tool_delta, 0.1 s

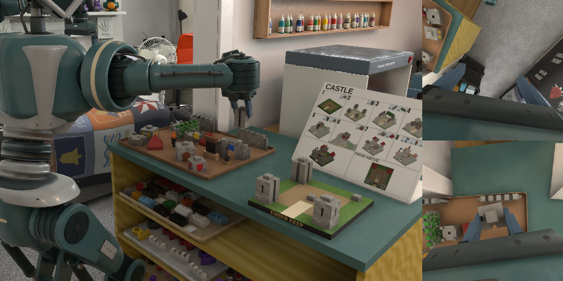R 120 383 1401, 23 91 34, 83 1 -57, 44. L -493 220 1604, 0 100 0, -93 0 38, 110. Base. Camera 1322, 1 33 94, 100 -2 0

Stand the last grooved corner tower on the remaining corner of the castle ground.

R483552488499500502493 L500500500 B500500500
